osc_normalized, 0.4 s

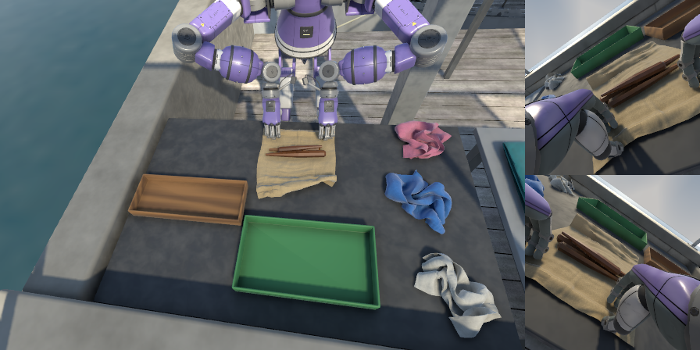R 424 -113 818, 2 5 -100, 100 -6 2, 25, tips 15 27 125, 21 66 125, 4 67 125, -13 68 122. L 432 54 817, 2 -5 -100, -100 -6 -2, 25, tips 15 -27 125, 21 -67 125, 4 -67 126, -13 -68 122. Base. Camera 1129 -38 1647, -52 -12 -85, -7 99 -11

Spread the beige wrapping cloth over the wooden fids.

[0.002, -0.003, -0.023, 0.000, 0.000, 0.000, 0.49, 0.000, 0.000, 0.000, 0.000, 0.000, 0.000, 0.000, 0.000, 0.000, 0.000, 0.000, 0.000, 0.000, 0.000, -0.017, 0.000, 0.000, 0.000, 0.49, 0.000, 0.000, 0.000, 0.000, 0.000, 0.000, 0.000, 0.000, 0.000, 0.000, 0.000, 0.000, 0.000, 0.000, 0.000]
